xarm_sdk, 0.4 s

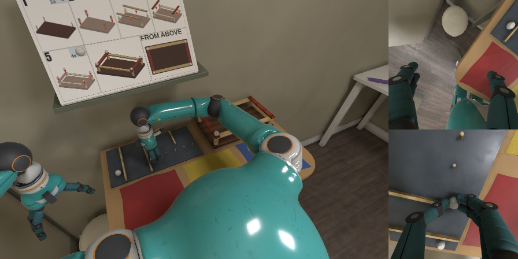R 489 23 39, 1 -1 -100, -99 -14 0, 13, tips 0 -16 145, 12 13 146, -12 15 147. L 331 330 184, 0 -1 -100, 34 -94 1, 126, tips 0 75 145, 12 -74 147, -12 -74 147. Base. Camera -74 147 719, 61 -38 -69, -55 -84 -3
right.set_servo_cartesian([488.8, 23.1, 38.9, -179.7, -0.4, -82.0])
right.set_gripper_position(89)
right.move_thumb(0.0, -16.4, 145.4)
right.move_index(11.5, 12.6, 146.2)
right.move_middle(-11.5, 15.1, 146.8)
left.set_servo_cartesian([331.5, 329.5, 183.9, 179.6, -0.2, 19.9])
left.set_gripper_position(850)
left.move_thumb(0.0, 75.1, 145.4)
left.move_index(11.5, -74.1, 146.5)
left.move_middle(-11.5, -74.1, 146.5)
base.move(0.0, 0.0, 0.0)

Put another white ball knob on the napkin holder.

right.set_servo_cartesian([489.8, 2.1, 53.8, -179.7, -0.4, -87.1])
right.set_gripper_position(2)
right.move_thumb(0.0, -9.2, 142.6)
right.move_index(11.5, 8.5, 144.7)
right.move_middle(-11.5, 8.5, 144.2)
base.move(0.0, -0.1, 0.0)
